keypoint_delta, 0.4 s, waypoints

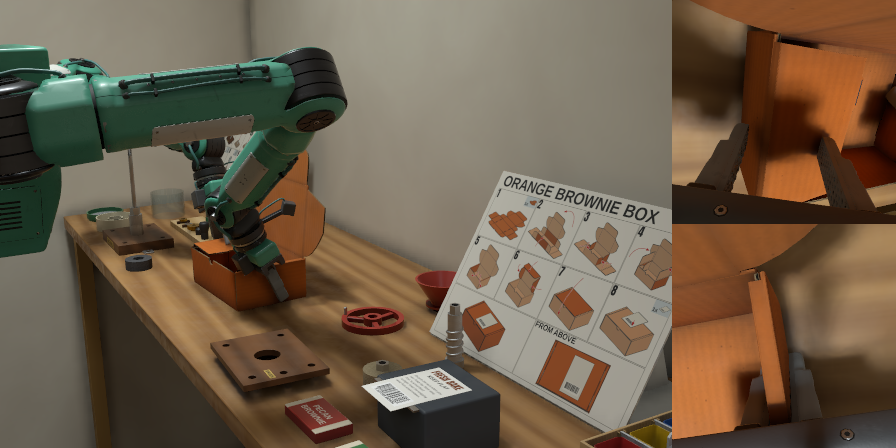R -122 501 1463, 37 90 23, 51 1 -86, 10. L -244 440 1620, 20 93 -32, 44 -37 -82, 58. Base. Camera 521, -1 24 97, 100 3 0

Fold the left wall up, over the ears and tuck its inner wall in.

R501513499508496499504496507 L503517474517525567526491559 B500500500
